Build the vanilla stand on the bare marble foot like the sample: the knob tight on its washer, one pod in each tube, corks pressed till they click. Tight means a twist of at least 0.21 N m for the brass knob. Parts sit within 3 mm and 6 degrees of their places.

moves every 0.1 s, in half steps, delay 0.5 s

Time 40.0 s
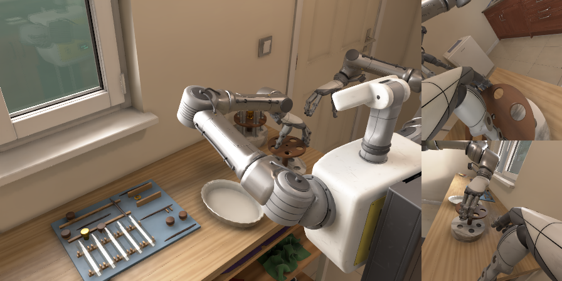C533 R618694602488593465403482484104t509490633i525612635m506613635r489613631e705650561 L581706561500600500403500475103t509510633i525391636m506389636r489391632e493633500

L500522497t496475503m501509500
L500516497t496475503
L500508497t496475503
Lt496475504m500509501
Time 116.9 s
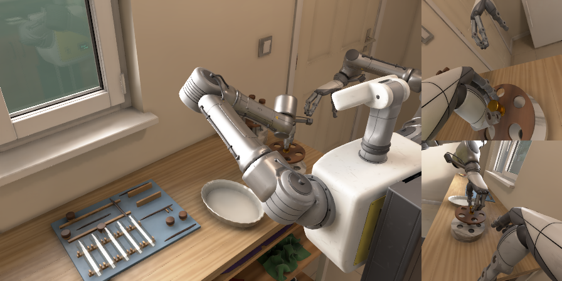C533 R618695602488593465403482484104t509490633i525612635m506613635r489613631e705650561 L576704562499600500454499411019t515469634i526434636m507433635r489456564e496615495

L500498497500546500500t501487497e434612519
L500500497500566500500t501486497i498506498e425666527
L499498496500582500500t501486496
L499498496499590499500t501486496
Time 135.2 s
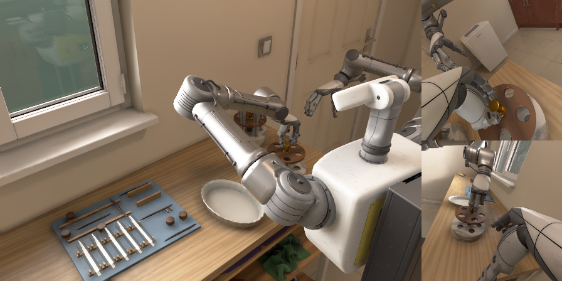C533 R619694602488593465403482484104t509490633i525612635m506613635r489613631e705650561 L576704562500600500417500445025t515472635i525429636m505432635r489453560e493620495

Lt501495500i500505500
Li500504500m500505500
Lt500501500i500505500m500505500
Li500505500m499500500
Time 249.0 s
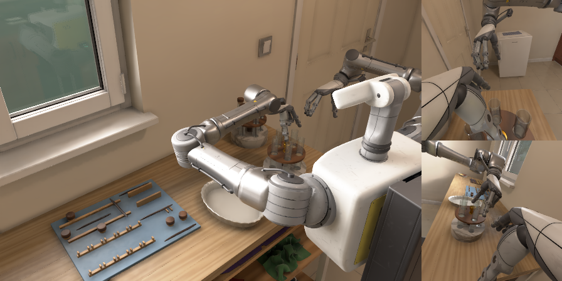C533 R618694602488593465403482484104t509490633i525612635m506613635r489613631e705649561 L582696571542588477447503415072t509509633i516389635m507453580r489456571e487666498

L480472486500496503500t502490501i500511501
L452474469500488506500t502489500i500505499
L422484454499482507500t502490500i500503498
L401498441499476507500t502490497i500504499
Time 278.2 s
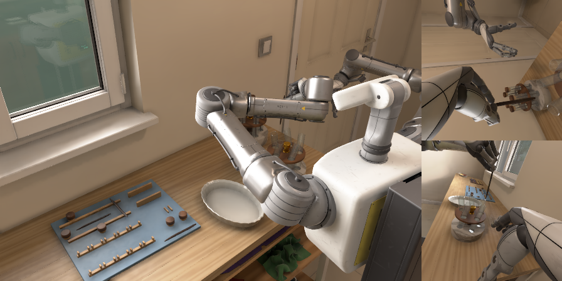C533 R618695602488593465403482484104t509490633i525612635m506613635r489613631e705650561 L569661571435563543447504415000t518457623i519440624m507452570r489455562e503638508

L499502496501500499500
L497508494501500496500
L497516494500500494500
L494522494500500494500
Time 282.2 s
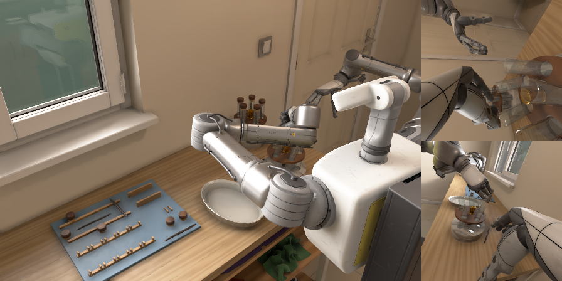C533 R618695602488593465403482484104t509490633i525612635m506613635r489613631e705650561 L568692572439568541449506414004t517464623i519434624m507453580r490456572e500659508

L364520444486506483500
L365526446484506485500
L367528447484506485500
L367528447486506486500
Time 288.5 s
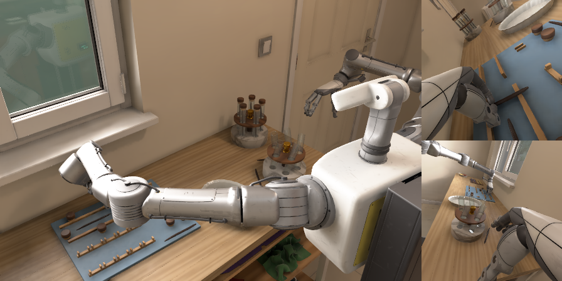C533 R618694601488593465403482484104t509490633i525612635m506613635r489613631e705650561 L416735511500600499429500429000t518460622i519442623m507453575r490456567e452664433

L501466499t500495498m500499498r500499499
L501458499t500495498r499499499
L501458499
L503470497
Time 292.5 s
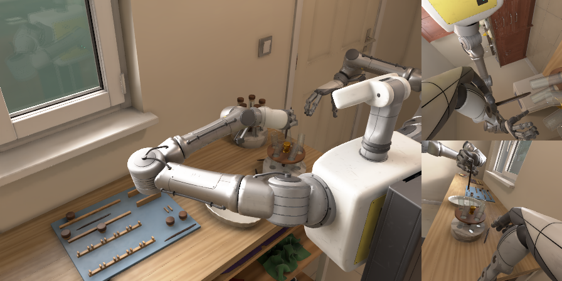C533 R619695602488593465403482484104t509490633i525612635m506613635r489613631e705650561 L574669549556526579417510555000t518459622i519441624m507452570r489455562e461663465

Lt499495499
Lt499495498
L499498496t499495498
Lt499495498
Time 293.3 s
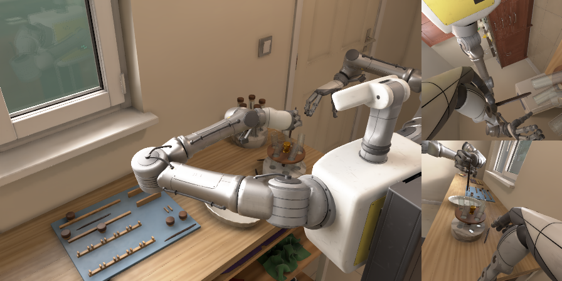C533 R619695602488593465403482484104t509490633i525612635m506613635r489613631e705650561 L575669549556524579418510556000t518459622i520442624m507452570r489455562e462664466

L499502496501500499500t499495498
L499508496503500494500t499495498
L499516496504500490500t499495498
L499526499503500489500t499495498
L499538499503500491500t499495498
L500552497t499495498e508560491
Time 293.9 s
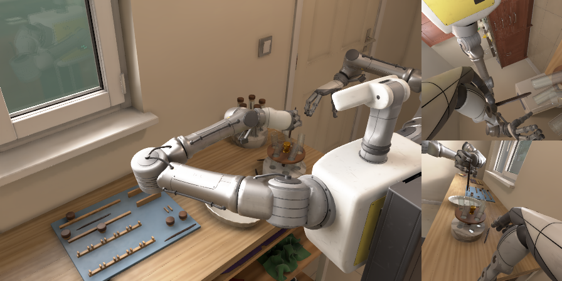C533 R619694602488593465403482484104t509490633i525612635m506613635r489613631e705650561 L575670549557523579418510556000t518459622i520442624m507452570r489455562e461665466

L500562497t499495498e510556490
L500568497t499495498e511556489
L500562497t499495498e513552490
L500546497t499495498e510538493
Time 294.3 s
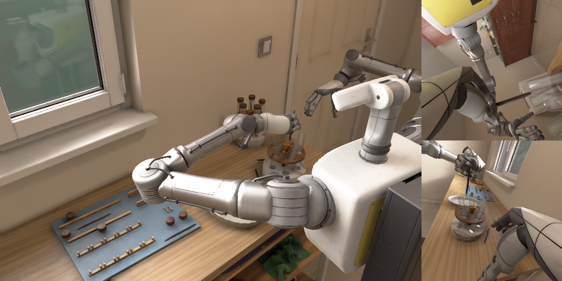C533 R618694602488593465403482484104t509490633i525612635m506613635r489613631e705650561 L575675549558519579419514556000t518459622i520442624m507452570r489455562e462677465

L501524496t499495498e506522497
Lt499495498e503510500
L500500497t499495498
Lt499495498
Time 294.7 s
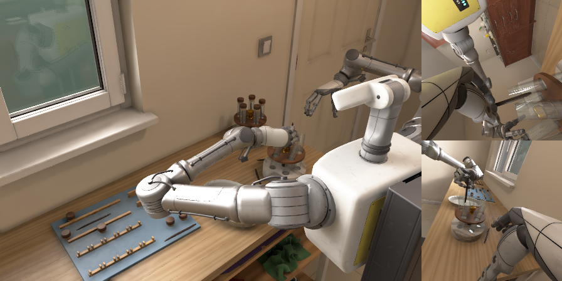C533 R619694602488593465403482484104t509490633i525612635m506613635r489613631e705650561 L575688549558518579419514556000t518459622i520442624m507452570r489455562e464687462

Lt499495498
Lt499498499i500502499
Lt500500501i500501500
Lt500501500i500499500
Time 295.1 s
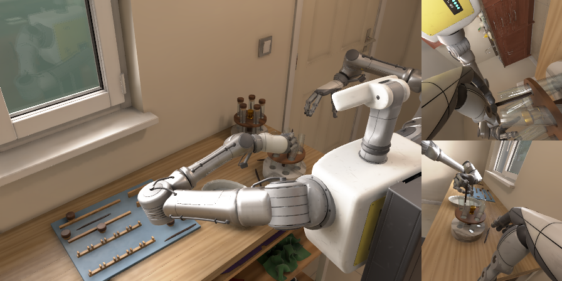C533 R618694602488593465403482484104t509490633i525612635m506613635r489613631e705650561 L575692549558518579419514556000t518459622i520442624m507452570r489455562e465690462

hold
Lt500502500i500498500
Lt499505500i499494500m500501505r500501504
Lt499504500i499494500m499501507r500501506
Lt500502500m499501508r501502507
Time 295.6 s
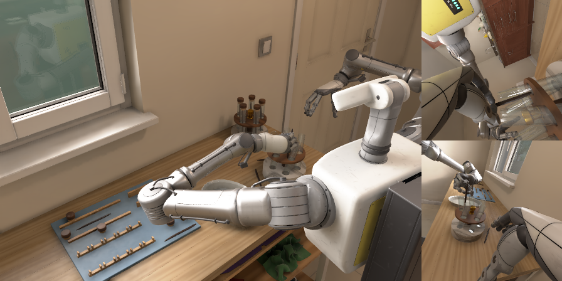C533 R618694602488593465403482484104t509490633i525612635m506613635r489613631e705650561 L575692549558518579419514556000t518460623i519442624m507452570r489455562e465690462

Lr501501505
hold
Lm500499502r500500502
hold
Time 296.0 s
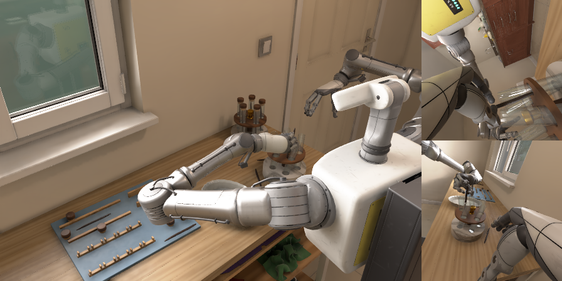C533 R618694602488593465403482484104t509490633i525612635m506613635r489613631e705650561 L575691549558518579419514556001t517463622i519437624m507453573r489455564e465690462

hold
L491482492499500501500t500502500i500499500m500500501
L480470483494500503500
L447476459486502511500e466446458
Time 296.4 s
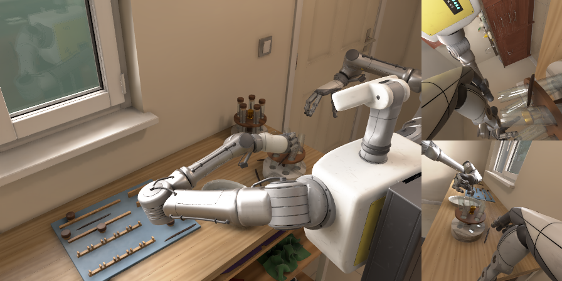C533 R618694602488593465403482484104t509490633i525612635m506613635r489613631e705650561 L575691549558518579419514556004t517464622i519434624m506454578r490457570e465690462

L415498436476502521500e456432428
L393516423470502527500e457436410
L389530419468504527500e467446408
L391536420468504527500e474448410
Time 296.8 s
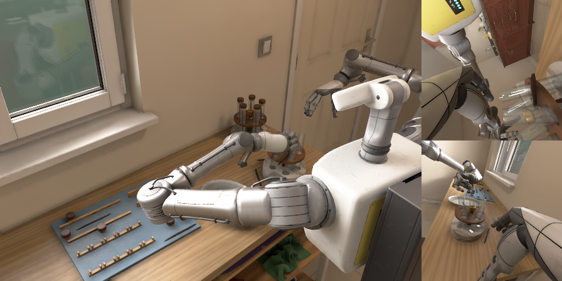C533 R618695602488593465403482484104t509490633i525612635m506613635r489613631e705650561 L572688547558521579418514556006t517465622i519433624m507453580r489457571e463687460

L391538420468504527500e481446414
L391538420466504529500e487444422
L388538420465504527500e492448431
L389538422465504527500e500456443
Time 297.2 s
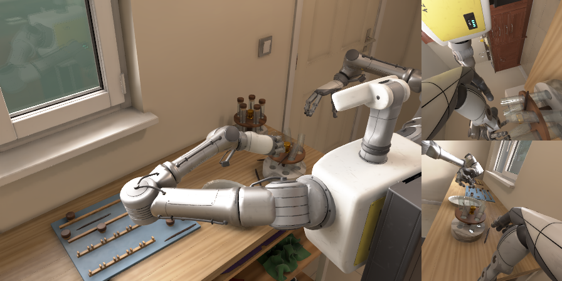C533 R618694601488593465403482484104t509490633i525612635m506613635r489613631e705650561 L554692534553543573417511555006t517466622i519433624m507453580r489457571e455674443

L389540422466504529500e500460449
L389540422465504530500e503462458
L389542422465504530500e504466462
L391540423466504529500
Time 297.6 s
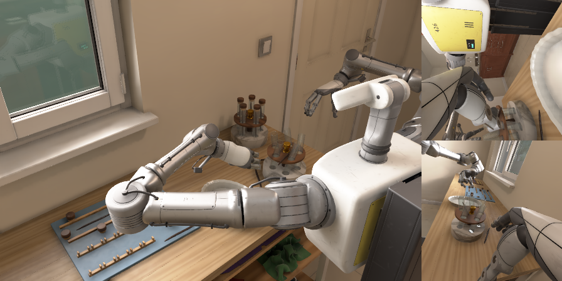C533 R618695602488593465403482484104t509490633i525612635m506613635r489613631e705650561 L531701517544567559416507554006t517466622i519433624m507453580r489457571e452662425

L395542424466504529500
L405546431470502527500
L420548441475502523500
L445554459482502516500
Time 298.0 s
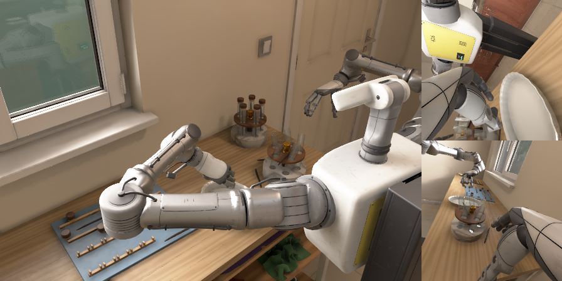C533 R618694601488593465403482484104t509490633i525612635m506613635r489613631e705650561 L508710501531586541417504555006t517466622i519433624m507453580r489457571e452654415

L470556476489502509500
L489546489
L497530494499500504500
L500514497
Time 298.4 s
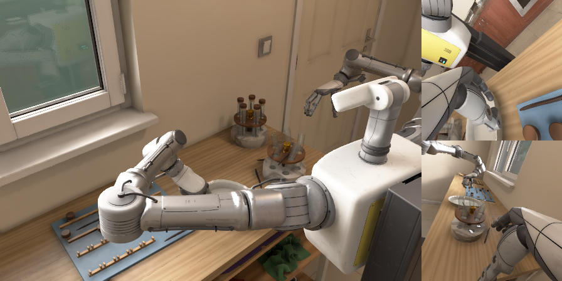C533 R618694601488593465403482484104t509490633i525612635m506613635r489613631e705650561 L488719487516596522417501556006t517466622i519433624m507453580r489457571e453652409

hold
L501498499500500500500
hold
L501500499
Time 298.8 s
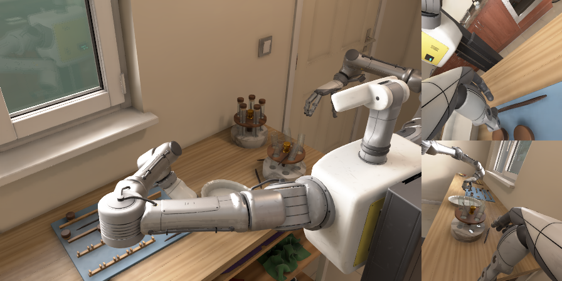C533 R618694602488593465403482484104t509490633i525612635m506613635r489613631e705650561 L483729483512598517417500556006t517466622i519433624m507453580r489457571e453656409

L501506499
L501514499e497506511
L501526499500498500500e497510511
L500534500
L501532499
L500520500
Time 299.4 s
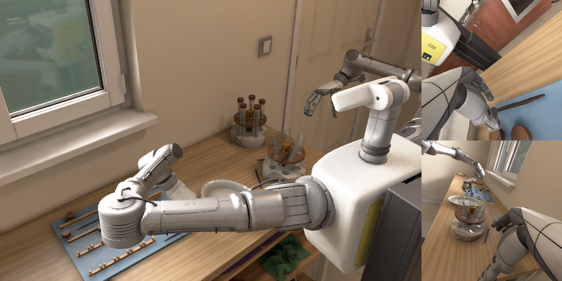C533 R618694602488593465403482484104t509490633i525612635m506613635r489613631e705650561 L484730483512598517417500556006t517466622i519433624m507453580r489457571e453657410

L501510499
hold
hold
L499502499i499499500
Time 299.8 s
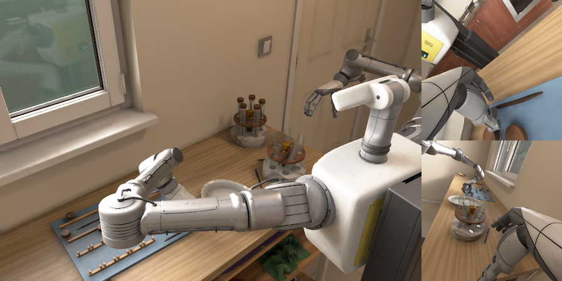C533 R618695602488593465403482484104t509490633i525612635m506613635r489613631e705650561 L484736484512598517417500556006t517466622i519433624m507453580r489457571e453659411

Lt500498500i499501500
L499500499t501495500i500504501
L500498497
Lt501495500i501504500
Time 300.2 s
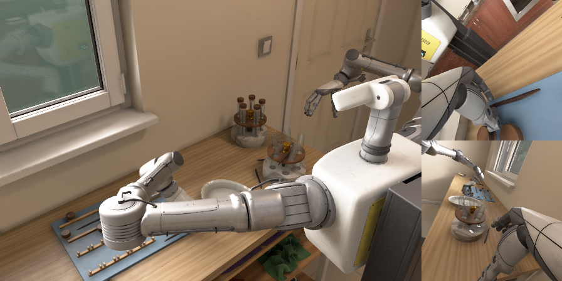C533 R618694602488593465403482484104t509490633i525612635m506613635r489613631e705650561 L484737484512598517417500556006t517466622i518433623m507453580r489457571e453660411

Lt501495500i501505500
Lt501495500i501505500
Lt501495500i500505500
Lt500498499i500502499
Lt500495498i500505497m500500497r500500497
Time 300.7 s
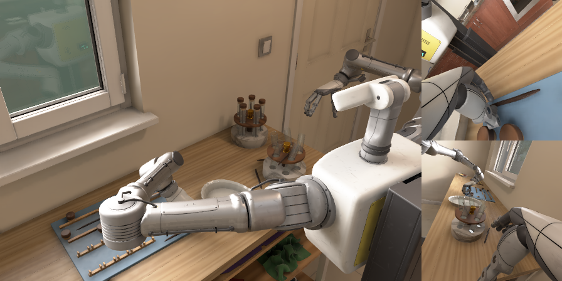C533 R618694602488593465403482484104t509490633i525612635m506613635r489613631e705650561 L484737484512598517417500556000t518460622i519437624m507453580r489457571e453659411

Lt500496498
L500498500t500495498i501506497m500500496r500500497
L500494500t500495498m500500497r500500497
L500484500m500500497r500500497
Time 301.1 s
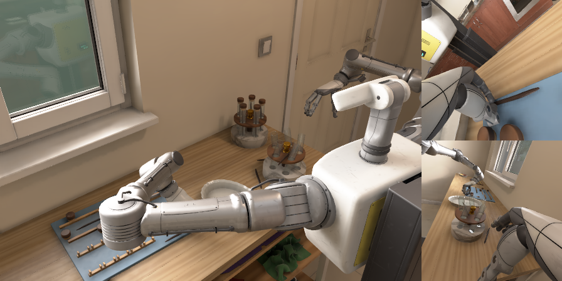C533 R618694601488593465403482484104t509490633i525612635m506613635r489613631e705650561 L484737484512598517417500556000t518457622i519439624m507453580r489457571e453659411

L500474497t500496499i501505498m500500497r500500497
L500464497t500497499i501503499m500500497r500499497
L500460497500498500500t500497499r500499499
L501466499t500497499i500503499
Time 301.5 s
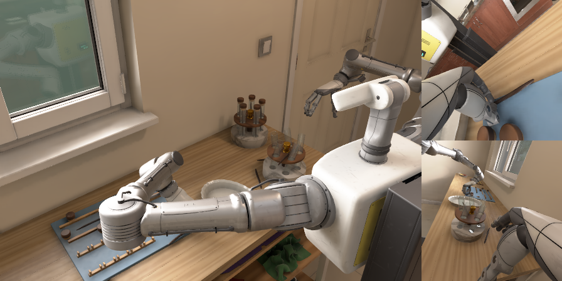C533 R618694602488593465403482484104t509490633i525612635m506613635r489613631e705650561 L484737484512598517417500556000t518457622i519439624m507453576r489457568e453659411

L501478499m500500501
L501488499t500498499
Li500502499
Lt500497499
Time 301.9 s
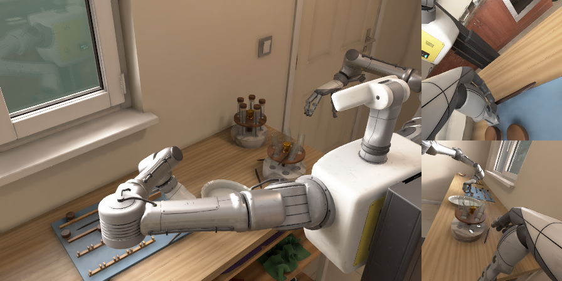C533 R618694601488593465403482484104t509490633i525612635m506613635r489613631e705650561 L483730484511598517417500555000t519456622i520441623m507453572r489456564e453656410

Lt500497499i500503499m500499499
Lt500497499i501503499r500499499
Lt500497499m500499498r500499498
L501500499t500499500i500502500m500500499r500499499
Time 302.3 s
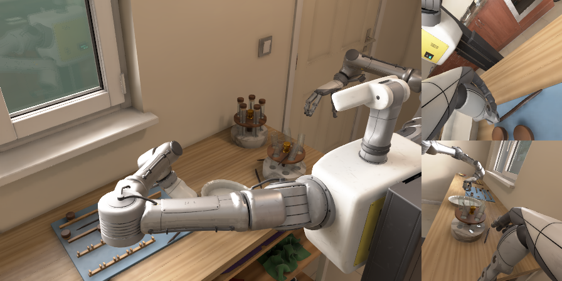C533 R618694602488593465403482484104t509490633i525612635m506613635r489613631e705650561 L484727484511598517416500555000t519455622i519441623m507453573r489456565e453655409

Lm500500501r500500501
Li500502499
Lt500497500
Lt500497499m500500501r500501501
hold
L500500500497500503500t500499499i500502499m500500502
L499500501492500506500t499504500i499498500m500501503r500501503
L497500506483498511500t498509500i499493500m500502504r500501505
L496500510472496517500t498510500i499492500m500501504r500501506
L493502513465496521500
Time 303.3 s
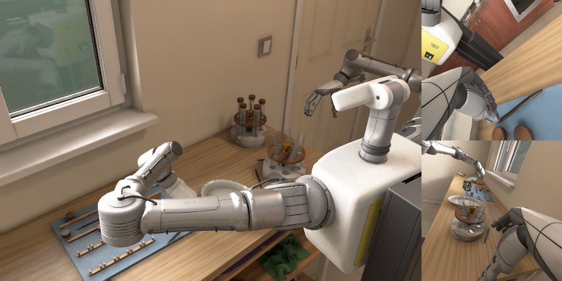C533 R618694602488593465403482484104t509490633i525612635m506613635r489613631e705650561 L484727484512598517416500555000t519455622i519441623m507452573r489455565e453655409

L493506513462496524500m500500502
L494506509468496521500m500499502e498514565
L496506504480498514500e500506545
L499504501490498507500
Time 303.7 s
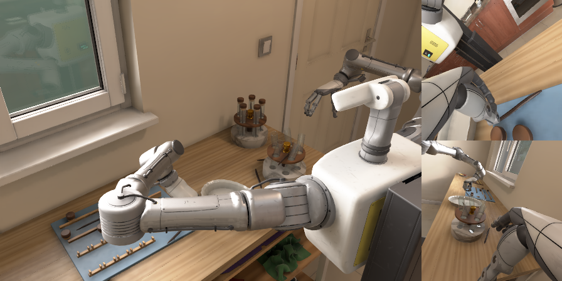C533 R618694601488593465403482484104t509490633i525612635m506613635r489613631e705650561 L483728484506599509416500554000t518460622i519437623m507454576r489457569e452657416

hold
L500500497499500501500
L500500497
hold
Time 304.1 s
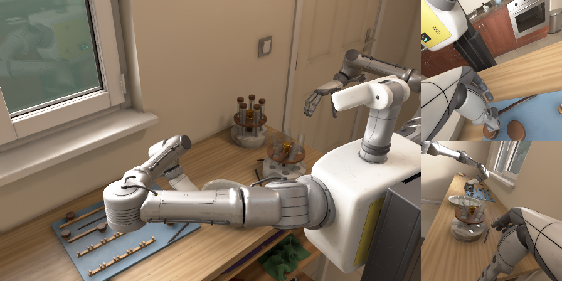C533 R618695602488593465403482484104t509490633i525612635m506613635r489613631e705650561 L481729486491598485414501552006t517465622i518433623m507454579r489457572e452660428

L501502499
L500510497
L500520497
L500532497500502500500
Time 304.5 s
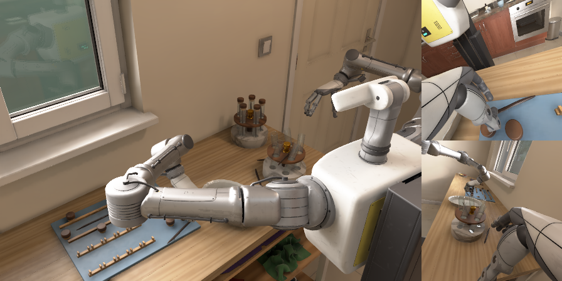C533 R618694601488593465403482484104t509490633i525612635m506613635r489613631e705650561 L480729486489598482414500551006t517466622i518433623m507453580r489457572e452660429

L500534500
L500526500
L500514500
hold
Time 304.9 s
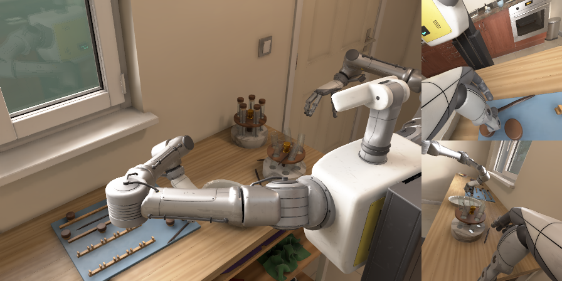C533 R618694602488593465403482484104t509490633i525612635m506613635r489613631e705650561 L481732486489598482414500551006t517466622i518433623m507453580r489457572e452661430

hold
hold
Lt500497500i500503500
Lt501496500i501504500
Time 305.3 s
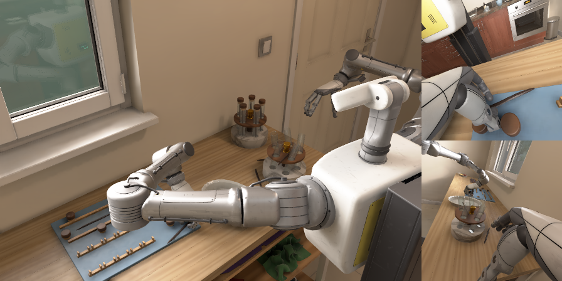C533 R618694602488593465403482484104t509490633i525612635m506613635r489613631e705650561 L480737486489598482415500552006t517466622i518433623m507453580r489457572e452665431

Lt501496500i501504500
Lt501496500i501505500
Lt501496500i500504500
Lt501496500i500504500
L500500497t501496500i500505500
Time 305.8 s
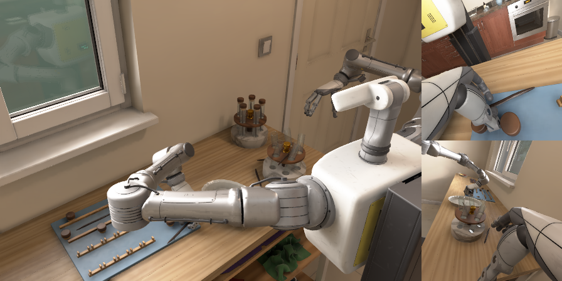C533 R618694602488593465403482484104t509490633i525612635m506613635r489613631e705650561 L480737486489598482415500552004t517464622i518434623m507453580r489457572e452665431

Lt500498499i500502499r500500499
Lt500496498i501504497m500500497r500500497
Lt500496498
Lt501495498i501505498m500500496r500500497
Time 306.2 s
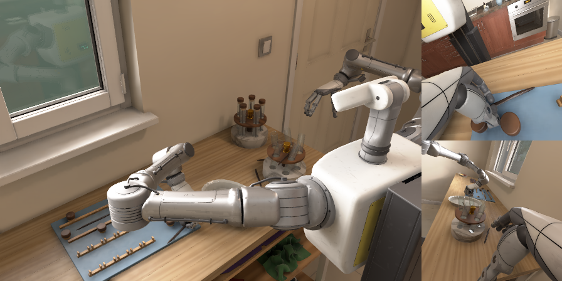C533 R618694602488593465403482484104t509490633i525612635m506613635r489613631e705650561 L480737486489598482415500552000t518459622i519439624m507453580r489457572e452665431

Lt500495499m500500497r500500497
Lt500495499m500500497r500500497
Lm500500497r500500497
L500500497
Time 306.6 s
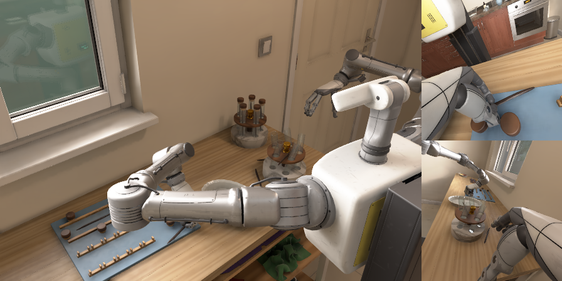C533 R618694602488593465403482484104t509490633i525612635m506613635r489613631e705650561 L480737486489598482415500552000t518459622i519440623m507453577r489457569e452665431

L500498497t500495498m500500497r500499497
L500496497
L500490497
L501480499m500499498r500498499
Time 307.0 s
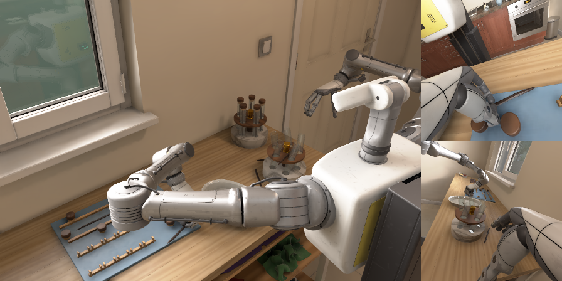C533 R618694602488593465403482484104t509490633i525612635m506613635r489613631e705650561 L480737486489598482415500552000t518459622i519441623m507453573r489457565e452665431

L501468499
L501460499
L501462499501502499500
L501470499
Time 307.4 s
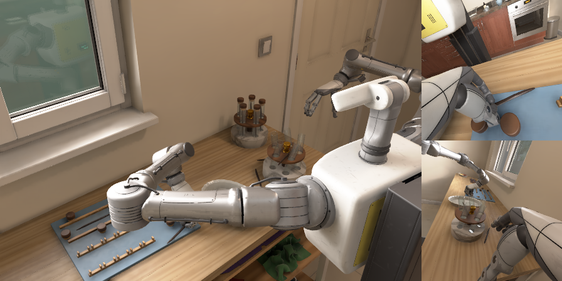C533 R618694602488593465403482484104t509490633i525612635m506613635r489613631e705650561 L480737486489598482415500552000t518459622i519441624m507453571r489456563e452664430

L500482500500500500500
hold
L500498497
hold
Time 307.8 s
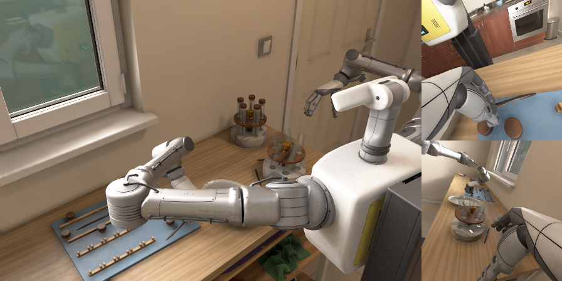C533 R618694602488593465403482484104t509490633i525612635m506613635r489613631e705650561 L481730486489598482415500553000t518459622i519441624m507452569r489454562e452661429

hold
L501482499
L507460501501500499500
L526430514508500494500
L548412528514500489500e501464510
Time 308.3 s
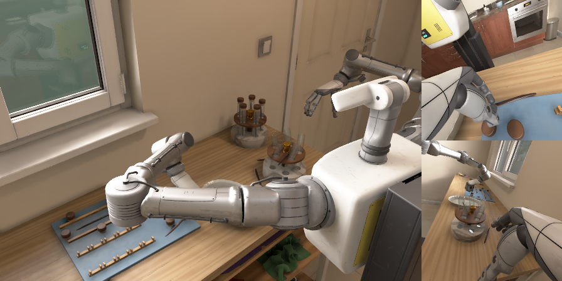C533 R618694602488593465403482484104t509490633i525612635m506613635r489613631e705650561 L481727486489598482415500553000t518459622i519441624m507452569r489454562e452660429

L572412543523500483500e503466523
L591426556527498479500
L599438562530498476500
L601440563531498474500
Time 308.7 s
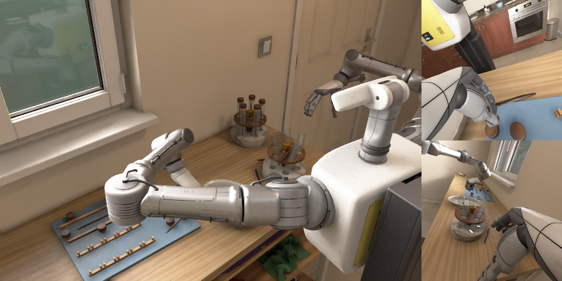C533 R618694602488593465403482484104t509490633i525612635m506613635r489613631e705650561 L484718489492599486415500553000t518459622i519441624m507452569r489454562e452656429

L601442563532498473500e505500541
L601444563534498474500
L604444563534498474500
L604444563534498474500
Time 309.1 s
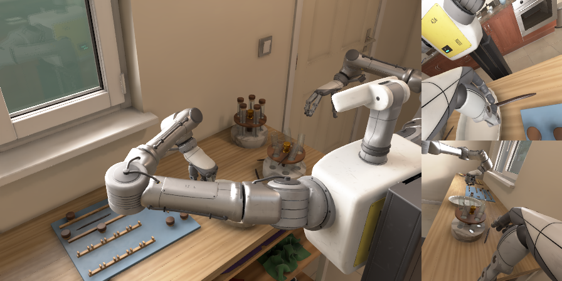C533 R618694602488593465403482484104t509490633i525612635m506613635r489613631e705650561 L503703501505600504415502552000t518459622i519441624m507452569r489454562e452651433

L602444564532500473500e510514552
L602446564532500473500e513516558
L604446563534498474500e516520561
L604446563534498474500e520520568
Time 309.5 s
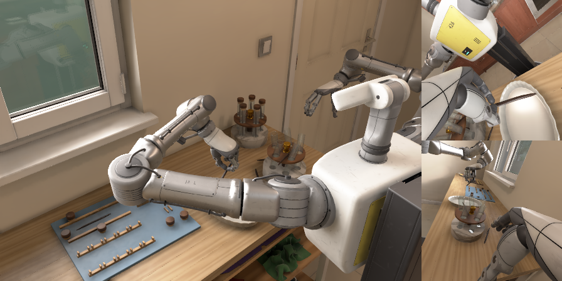C533 R618694602488593465403482484104t509490633i525612635m506613635r489613631e705650561 L522693513519595524415504552000t518459622i519441624m507452569r489454562e453652441

Re494508503 L602446564534498474500e523522568
L604444566535498473500e527518572
L604446563534498474500e532520573
L604446563534500474500e537520576
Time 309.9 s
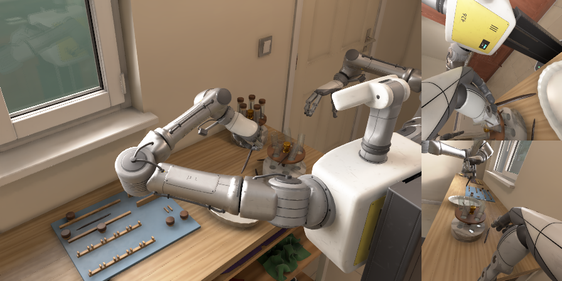C533 R618694602488593465403482484104t509490633i525612635m506613635r489613631e705649561 L543681528535583543416507553000t518459622i519441624m507452569r489454562e456654453

L598452560534500474500e543524573
L592460557530498476500e544524569
Re496510504 L572482546525498480500e539528555
L553502532520498486500
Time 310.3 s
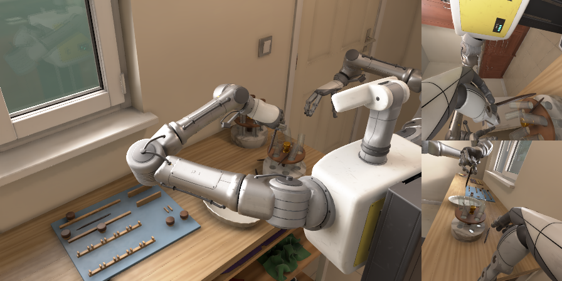C533 R618694602488593465403482484104t509490633i525612635m506613635r489613631e705649561 L565669542547565560417510554000t518459622i519441624m507452569r489454562e462656468

L528520514511498491500
L510518504
L500512497
hold
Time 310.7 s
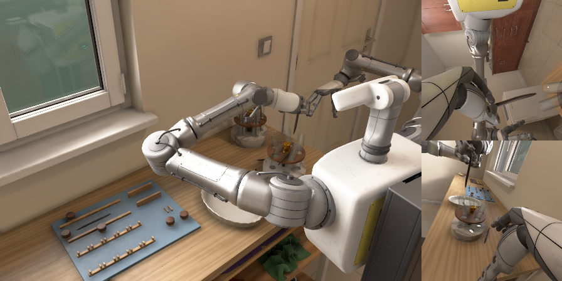C533 R619695602488593465403482484104t509490633i525612635m506613635r489613631e705649561 L585661555555543571418511556000t518459622i519441624m507452569r489454562e470659481

hold
hold
L499504499503500494500
L497510497503500489500
